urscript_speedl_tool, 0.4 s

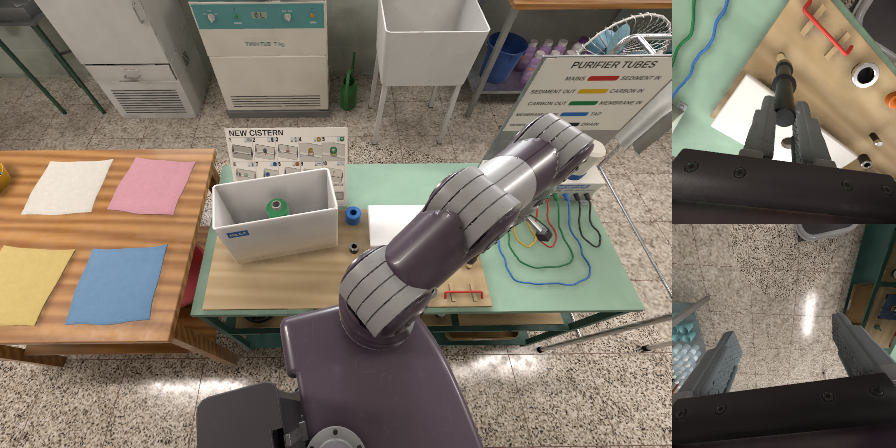R 416 544 -280, 0 100 0, -24 0 97, 94. L 439 794 422, 1 100 1, -87 1 -49, 21. Base. Head 76 60. Camera 1030, 0 86 50, 100 0 0

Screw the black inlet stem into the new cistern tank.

speedl(in_tool([0.001, 0.000, 0.000, 0.00, 0.00, 0.00]), a=5) # right
rq_move(0) # right
speedl(in_tool([-0.151, 0.172, -0.170, 0.00, 0.00, -0.86]), a=5) # left
rq_move(255) # left
set_base([0.000, 0.000, 0.000])
set_head([0.00, 0.00])
